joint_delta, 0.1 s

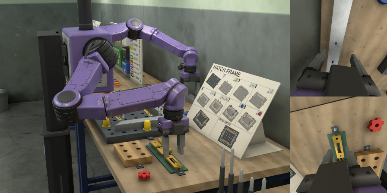R joints 124 137 58 125 -73 -121 123, 247 -526 873, 0 0 -100, -100 -3 0, 43. L joints 103 17 50 66 98 75 109, 609 140 869, 0 0 -100, -100 -4 0, 80. Torso joints 753. Base. Camera -169 -1551 1384, 29 92 -27, 95 -30 -1

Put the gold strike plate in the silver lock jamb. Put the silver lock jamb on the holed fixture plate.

R483498472489451565467500 L472492498483498480505500 B500500500
